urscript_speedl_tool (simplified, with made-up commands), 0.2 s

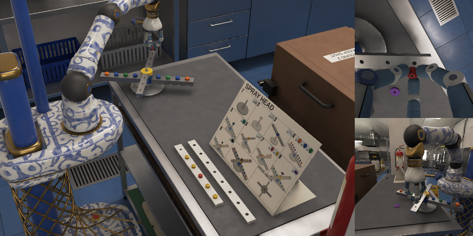R -124 1057 1944, -4 100 -5, 60 7 80, 11, tips 0 -16 145, 10 6 146, -11 6 146. Base. Camera 1206, 0 61 79, 100 0 0

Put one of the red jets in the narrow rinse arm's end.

speedl(in_tool([0.001, 0.004, 0.046, 0.00, 0.00, 0.00]), a=5)
rq_move(255)
set_thumb([0.000, 0.000, 0.000])
set_index([0.000, 0.000, 0.000])
set_middle([0.000, 0.000, 0.000])
set_base([0.000, 0.000, 0.00])
